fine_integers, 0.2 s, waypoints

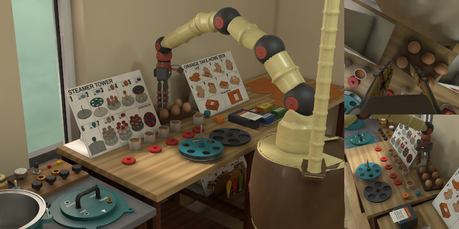R 663 -413 101, 0 0 -100, 0 -100 0, 55. Base. Camera 76 1824 928, 22 -91 -36, -97 -24 0
66257,-41345,10077,-31389,16,-15,5537,0,0,0

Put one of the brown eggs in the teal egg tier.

66260,-41381,9767,-31389,17,-11,5537,-1,-13,1
